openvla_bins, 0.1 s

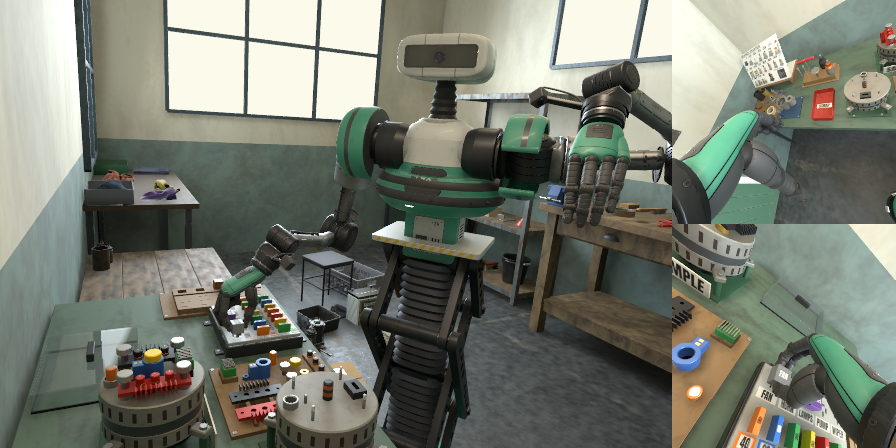R -232 232 1079, -9 98 18, -91 0 -41, 22, tips 14 28 124, 25 64 125, 7 65 125, -10 43 56, -22 42 51. L 363 -21 703, -6 97 22, 49 -16 86, 96, tips 15 12 123, 21 -106 124, 4 -106 125, -13 -107 122, -28 -104 102. Base. Camera 554, 6 -97 -22

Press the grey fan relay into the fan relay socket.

128 128 128 128 128 128 17 128 128 128 128 128 128 128 128 128 128 128 128 128 128 128 128 128 128 128 128 128 255 128 128 128 128 128 128 128 128 128 128 128 128 128 128 128 128 128 128
